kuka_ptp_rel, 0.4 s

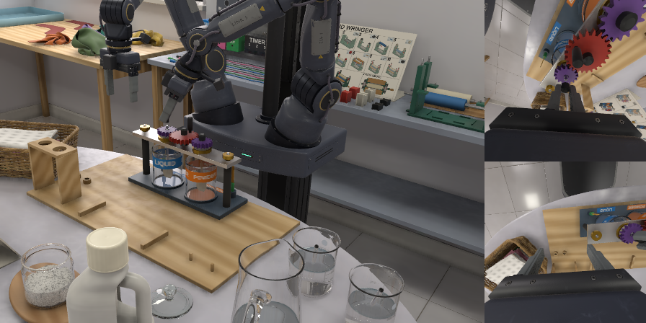R joints 14 9 22 111 -26 66 20, 382 -232 972, 0 0 -100, 1 100 0, 85. L joints -17 29 28 114 -36 34 6, 381 -67 947, 21 -37 -90, 87 50 0, 16. Torso joints 462. Base. Camera 1292 822 1385, -75 -52 -41, -59 81 5

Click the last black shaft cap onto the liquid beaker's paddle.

L: PTP_REL {A1 -0.42, A2 0.47, A3 -1.24, A4 1.21, A5 -1.42, A6 -1.78, A7 1.00}
L: GRIP(0.0)
